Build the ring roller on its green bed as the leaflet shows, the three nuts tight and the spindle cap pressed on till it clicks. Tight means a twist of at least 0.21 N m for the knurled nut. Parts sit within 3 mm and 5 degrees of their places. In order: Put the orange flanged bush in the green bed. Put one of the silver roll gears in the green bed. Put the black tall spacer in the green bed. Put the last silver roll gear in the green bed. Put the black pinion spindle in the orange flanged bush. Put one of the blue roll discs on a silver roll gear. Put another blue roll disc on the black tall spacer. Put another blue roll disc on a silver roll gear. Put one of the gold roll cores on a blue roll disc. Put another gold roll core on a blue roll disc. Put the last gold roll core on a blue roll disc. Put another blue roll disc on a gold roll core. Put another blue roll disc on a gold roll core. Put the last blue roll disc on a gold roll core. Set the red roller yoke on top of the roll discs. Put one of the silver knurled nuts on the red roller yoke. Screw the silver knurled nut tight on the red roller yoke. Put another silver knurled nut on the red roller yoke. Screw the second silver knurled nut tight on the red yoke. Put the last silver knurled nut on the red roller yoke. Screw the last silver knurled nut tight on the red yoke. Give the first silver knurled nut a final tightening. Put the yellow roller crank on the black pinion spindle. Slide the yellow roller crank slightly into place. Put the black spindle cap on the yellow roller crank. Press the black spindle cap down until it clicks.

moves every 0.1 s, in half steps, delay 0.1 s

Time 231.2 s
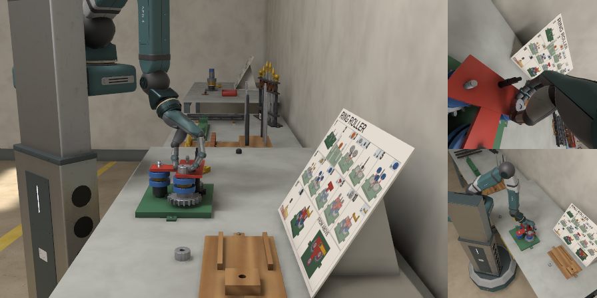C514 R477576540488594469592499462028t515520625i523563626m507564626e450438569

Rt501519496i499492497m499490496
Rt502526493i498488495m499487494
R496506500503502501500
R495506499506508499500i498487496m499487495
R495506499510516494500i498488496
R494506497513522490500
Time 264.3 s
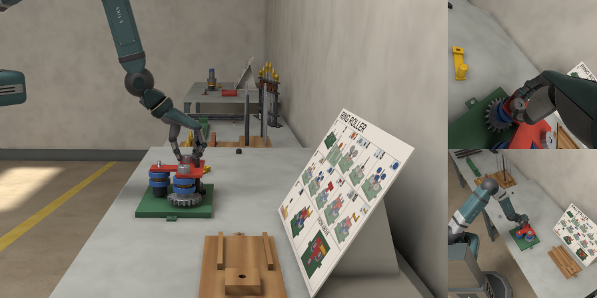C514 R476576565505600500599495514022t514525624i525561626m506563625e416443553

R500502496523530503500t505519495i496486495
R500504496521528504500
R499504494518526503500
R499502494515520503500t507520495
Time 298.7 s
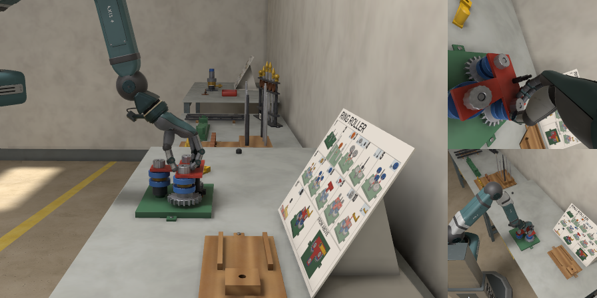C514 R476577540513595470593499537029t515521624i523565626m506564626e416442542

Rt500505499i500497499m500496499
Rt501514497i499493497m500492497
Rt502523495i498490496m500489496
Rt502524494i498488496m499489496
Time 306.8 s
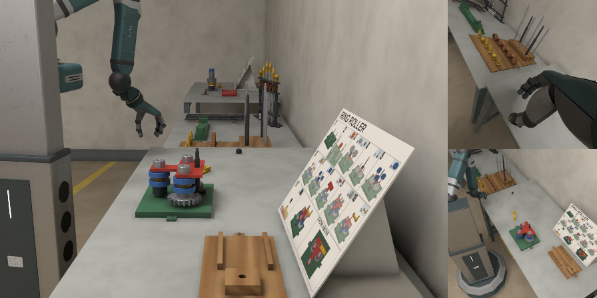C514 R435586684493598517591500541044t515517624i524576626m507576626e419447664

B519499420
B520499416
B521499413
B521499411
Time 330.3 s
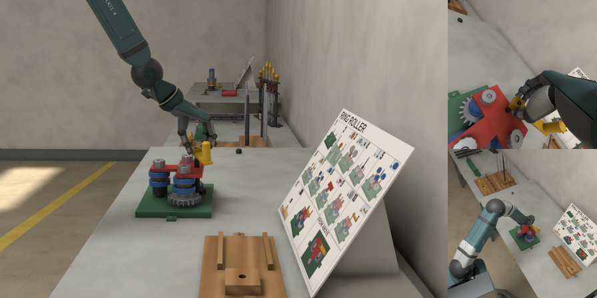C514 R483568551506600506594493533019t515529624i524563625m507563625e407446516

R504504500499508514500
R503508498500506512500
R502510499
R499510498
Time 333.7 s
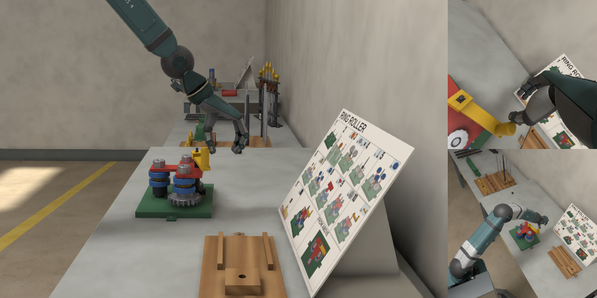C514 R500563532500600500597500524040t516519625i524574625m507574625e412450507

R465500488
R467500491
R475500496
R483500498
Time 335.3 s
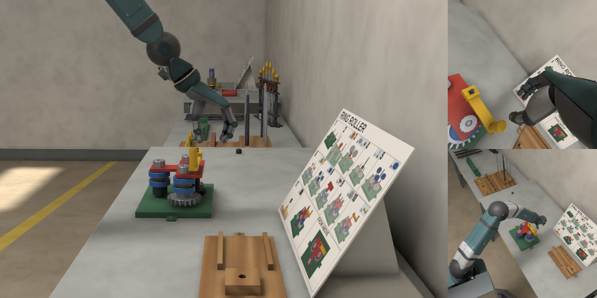C514 R493556530500600500597500524040t515519625i524574625m507574625e406441505

hold
R499500503
hold
R498500501500500500500
R500500500
hold
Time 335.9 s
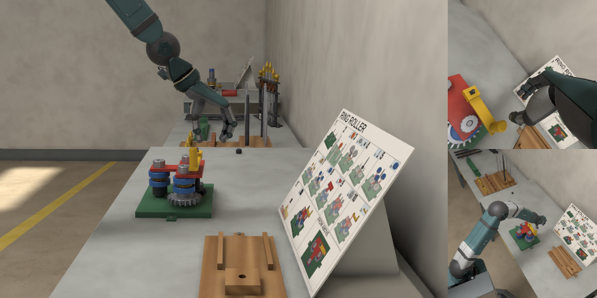C514 R493556530500600500597500524040t515519625i524574625m507574625e406441505

R498500504t500502500m500499500
R483496519500496500500t501506499i500498500m500497499
R468492540500490500500t500501500i500501500m500499500
R450498562500486500500t500505499i500498500m500497499
R441508577500484500500t500499500i500499500m499500500
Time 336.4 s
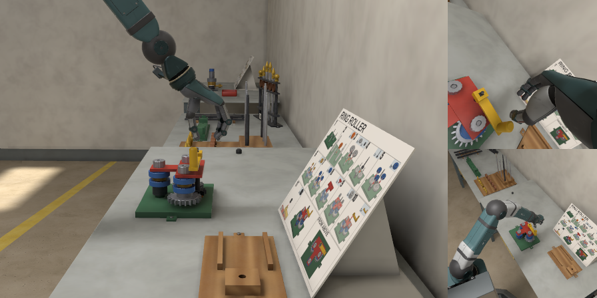C514 R489555536500600500596500528035t515522624i524574625m507572625e404439507

R434518585500482500500t500499500
R430522590500480500500
R429524593500478500500m500501500
R429524593500478500500
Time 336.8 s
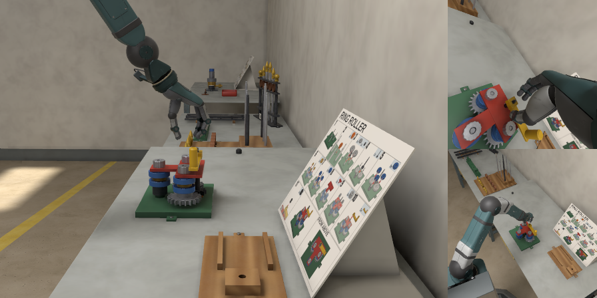C514 R475559553500600500591500541035t515522624i524572625m506572625e400438514

R429526593500478500500
R426526592501478502500
R426526592501480502500
R426526592501478502500
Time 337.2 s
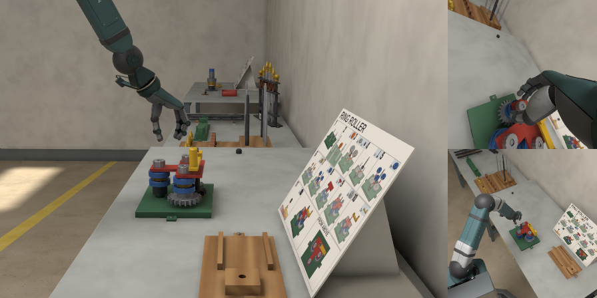C514 R461564571500600500584500554035t515522624i524572625m506573625e397439524

R427524594500478500500
R427524594500478500500
R426524592502478499500
R426524592502478499500
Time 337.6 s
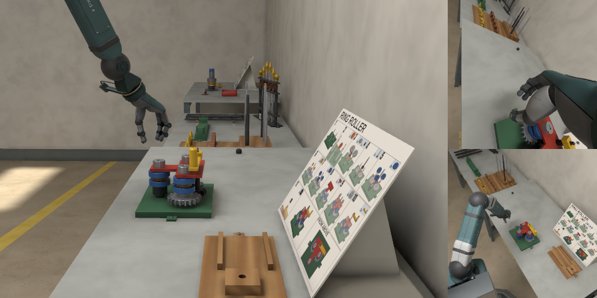C514 R447569589500600499574500567036t515522624i524572625m506573625e392442534

R426526592500478500500
R426526592501478502500
R426526592501480502500
R426524592500480500500
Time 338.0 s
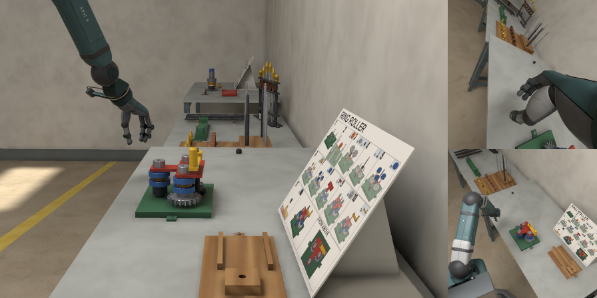C514 R432574607500600500563500578036t515522624i524572625m506573625e387447544

R427524589502480499500
R427524589502480499500
R427524589500480500500
R426524592500482500500
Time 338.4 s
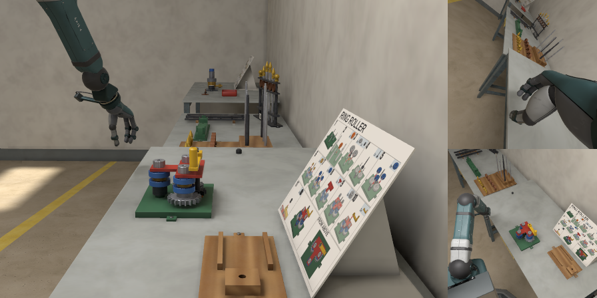C514 R418580625500600500551500586036t515522624i524572625m506573625e381454554

R426526592501482502500
R427526589502482499500
R427524589502482499500
R429524588502484499500
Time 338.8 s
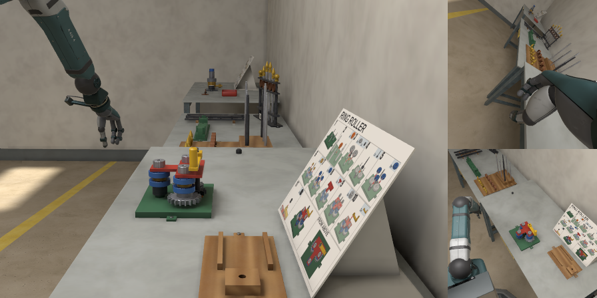C514 R403585644500600499539500592036t515522624i524572625m506573625e373464562

R433522583501486502500
R439522573501488502500
R451516559502490499500
R464512545502492499500
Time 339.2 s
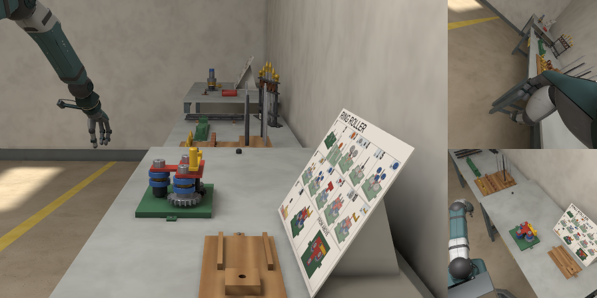C514 R390590660500600499530501595036t515522624i524572625m506573625e366476569

R477506525
hold
hold
hold
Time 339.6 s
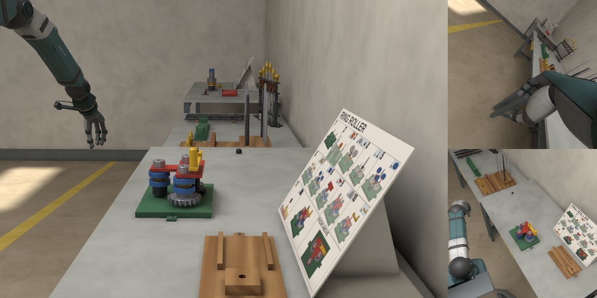C514 R387591664500600500528500596036t515522624i524572625m506573625e364482570

B503500498
B510500491
R501500502 B521500481
B532499472
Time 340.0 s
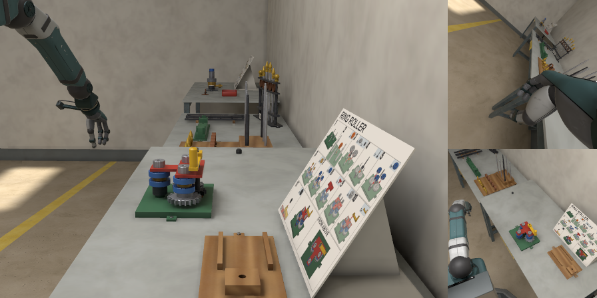C514 R391590665500600500530500596036t515522624i524572625m506573625e365482572

R504504502 B543499464
R503502501 B552498456
B559498448
B564497441
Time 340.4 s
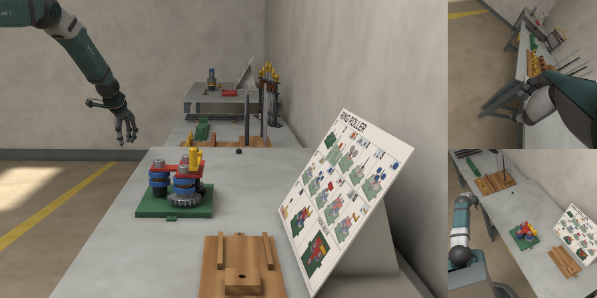C514 R416590676500600500541500591036t515522624i524572625m506573625e378482584

R503502501 B568496437
B570496435
R502500499 B570496436
B568496438
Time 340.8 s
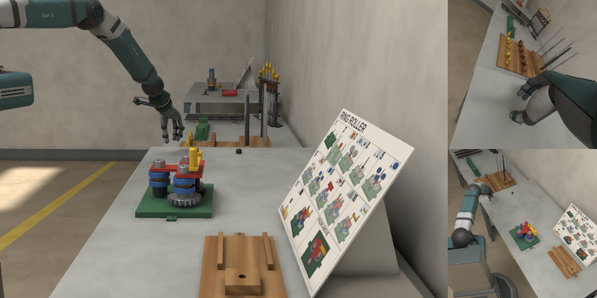C514 R457591687500600500556500583036t515522624i524572625m506573625e402482603

B564496440
B559497446
B552497453
B543498461
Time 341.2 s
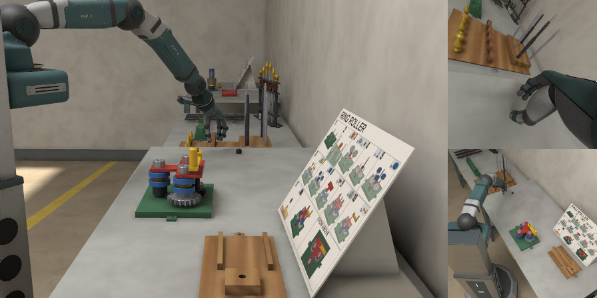C514 R496591690500600500569500572036t515522624i524572625m506573625e429482616

R499498498 B533499470
R497498499 B521499482
B510499491
R496496500
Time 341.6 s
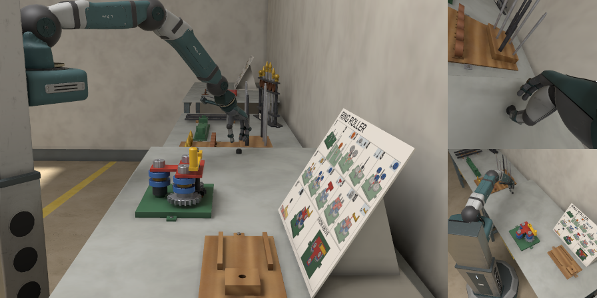C514 R514591690500600500575500567036t515522624i524572625m506573625e443482622

hold
hold
hold
hold
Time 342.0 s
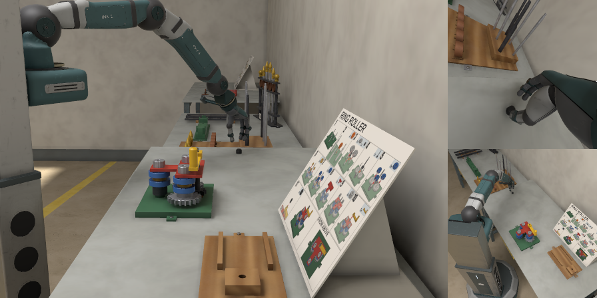C514 R513591690500600500575500567036t515522624i524572625m506573625e444482622

hold
hold
hold
R506516499 B500500500
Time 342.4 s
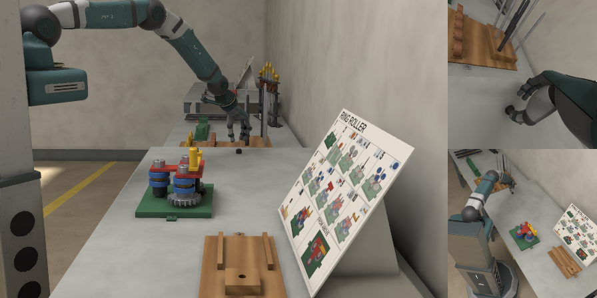C514 R514590689500600500575500566036t515522624i524572625m506573625e444482622

R510532497
R510544497
R506542499
R503534498
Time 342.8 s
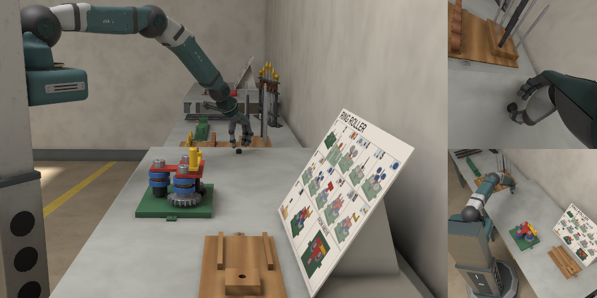C514 R515597689500600500575500566036t515522624i524572625m506573625e445487622

R502522499
R500512500
hold
hold
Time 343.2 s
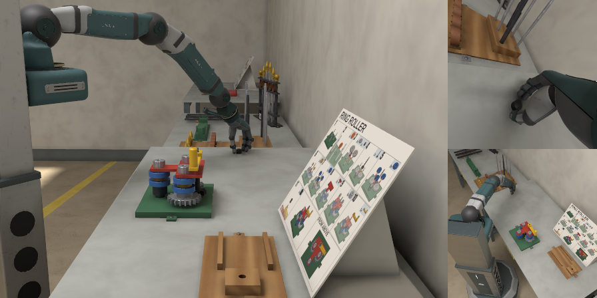C514 R515601689500600500575500566036t515522624i524572625m506573625e445493622

hold
Rt500505500i500496500m500496500
hold
Ri500496500m500496500
Rt500504500i500496500m500496500
Rt500504500i500496500m500496500
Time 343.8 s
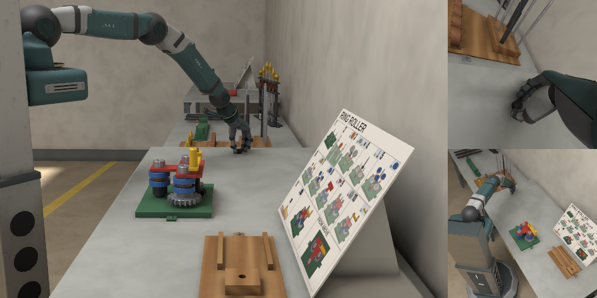C514 R515601689500600500575500566027t515526624i524568625m506569625e445493622

Ri500496500m500496500
Rt500504500i500496500m500496500
Rt500504500i500496500m500496500
Ri500495500m500496500
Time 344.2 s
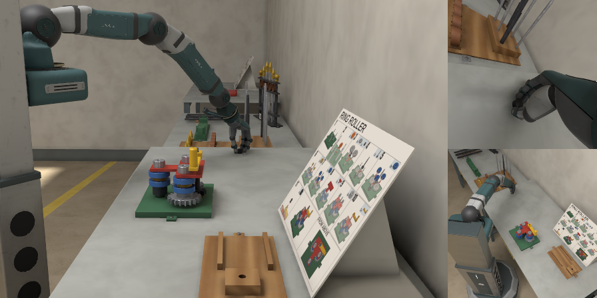C514 R515601689500600500575500566018t515530624i524564625m506564625e445493622

Rt500499500i500501500m500496500
Rt500505498i500498499m500499499
Rt501512496i499496498m500497498
Rt501515496i499494498m500496498
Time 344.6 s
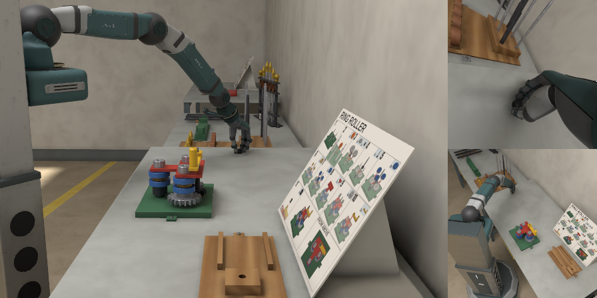C514 R515601689500600500575500566016t515531624i524562625m506562625e445493622

Rt501510498i499495499m500496499
R500486496500502500500
R498462489t500509497i499494498m500495498
R493444469500504500500
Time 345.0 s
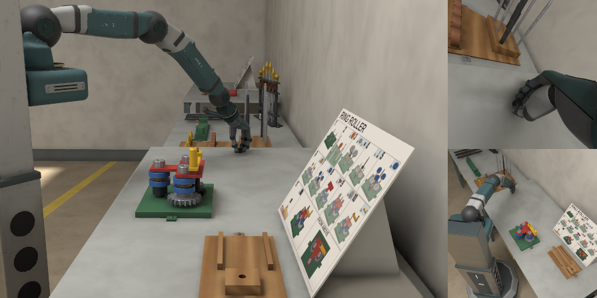C514 R515600688500600500575500566015t516533624i524563625m506562625e445492622

R486440441500506500500t500510497
R480448414500508500500t501511497
R477460398500510500500t501513496i499494498
R476470389498512501500t501514495i499493498m500494497
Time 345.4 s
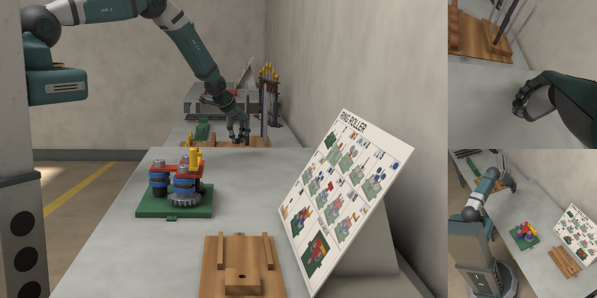C514 R512588675501600500578499562014t515532624i524562625m506562625e445473618

R475472387498514501500t501514496
R475472387498514501500
R475472387498514501500t501513496
R475472387498516501500
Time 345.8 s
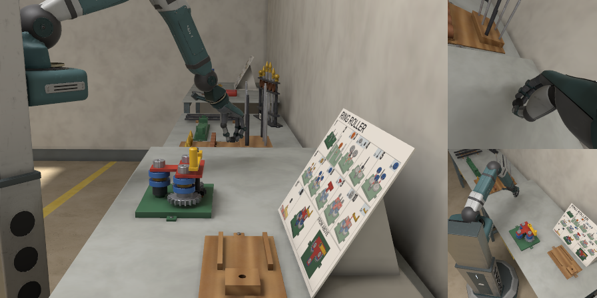C514 R507583653501600500584499555014t515533624i524562625m506562624e445457609

R477472386498518501500
R477472386498518501500
R477472386498518501500
R476472384498520501500
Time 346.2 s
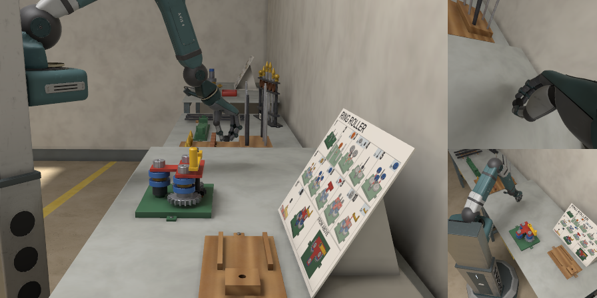C514 R502577630500600500590499544014t515533624i524562625m506562624e444446598

R476472384498520501500
R476472384500522500500
R477472386500522500500
R477472386498524501500
